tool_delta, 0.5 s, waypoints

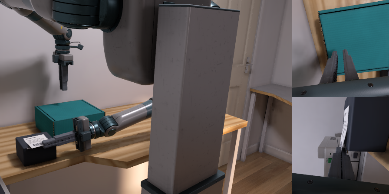R -334 463 931, -79 7 -61, 11 99 -3, 0. L -376 349 1314, 0 100 0, 63 0 -78, 14. Base. Camera 547, 2 27 96, 100 -6 0

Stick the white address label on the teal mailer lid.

R503477498499501525499 L500500500 B500500500
